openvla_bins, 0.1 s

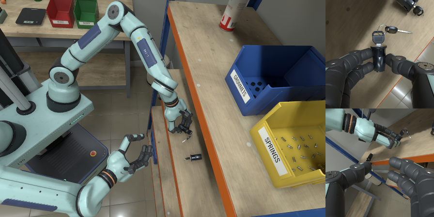R -79 141 723, 53 -47 71, 36 88 31, 32, tips 0 -28 176, 15 27 178, -15 27 178. L 95 90 877, 31 65 69, -66 67 -33, 20, tips 0 21 176, 15 -21 178, -15 -22 177. Camera 810, 14 -56 -82

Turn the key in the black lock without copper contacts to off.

130 127 129 127 129 126 54 128 128 128 128 128 128 128 128 128 124 126 126 128 147 141 10 128 128 128 128 128 128 128 128 128
